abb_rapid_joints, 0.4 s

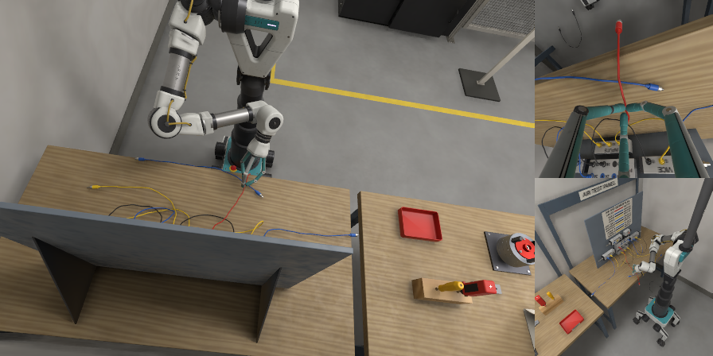R joints 57 14 -115 124 21 -112 76, 389 26 857, 55 -19 -81, 67 68 29, 6, tips 0 -3 198, 6 8 196, -14 8 200. Torso joints 452. Base. Camera 911 23 1964, -45 7 -89, -10 99 13
MoveAbsJ [57.0,13.7,-114.9,124.1,20.7,-111.7,75.6], vmax, fine, tool0;
g_MoveTo 6.1;
Set_thumb [0.0,-2.8,197.9];
Set_index [5.5,7.7,196.2];
Set_middle [-14.0,8.1,199.7];
Set_torso [451.8];
Set_base [0.0,0.0,0.0];

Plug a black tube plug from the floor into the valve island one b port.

MoveAbsJ [69.0,12.3,-109.2,132.0,37.0,-116.3,80.7], vmax, fine, tool0;
g_MoveTo 10.3;
Set_thumb [0.0,7.3,193.7];
Set_index [-8.7,-4.9,188.2];
Set_middle [-13.7,7.8,199.6];
